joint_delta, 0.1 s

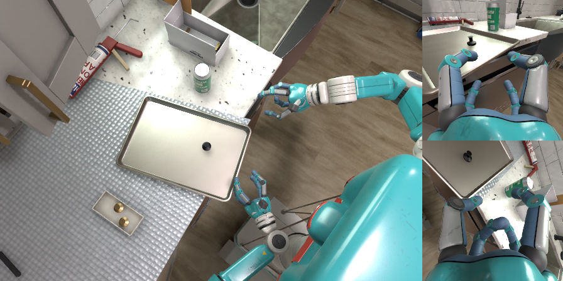R joints 20 53 -20 137 -136 68 -64, 442 -209 149, 67 44 -60, 54 -84 0, 50, tips 0 -32 123, 48 0 123, 0 31 124, 17 0 84. L joints 37 25 -96 114 -54 -77 -129, 354 -6 16, 89 -45 -9, -26 -66 70, 68, tips 0 41 123, 41 0 123, 0 -41 123, -41 0 123. Torso joints 528. Camera 314 233 1063, 19 -24 -95, -76 -65 1

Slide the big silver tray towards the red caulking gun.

R500500500500500500500501t500499500i500500500m500500500r500500500 L502449537513595461421501t500500501i500500500m500500501r499500500
